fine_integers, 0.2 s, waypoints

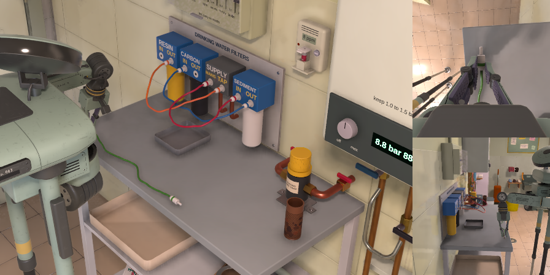R 482 388 47, -9 27 -96, 100 1 -9, 15. Base. Camera -373 -1306 1190, 53 66 -54, 78 -62 0
48223,38846,4698,-20320,-20314,-1866,1460,0,0,0

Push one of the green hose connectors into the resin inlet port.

51569,37955,8613,-21750,-19057,-2429,0,0,0,0
